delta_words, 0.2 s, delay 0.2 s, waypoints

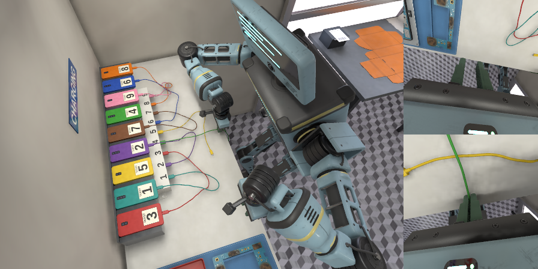R 88 992 647, 0 100 -1, -28 1 96, 2. L 143 765 201, -1 100 -2, -27 2 96, 23. Base. Camera 1857, 0 85 53, 100 0 0

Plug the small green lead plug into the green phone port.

R left 5 up 40 away 8 tipaway 0 open 3 L right 0 tipleft 1 B500500500
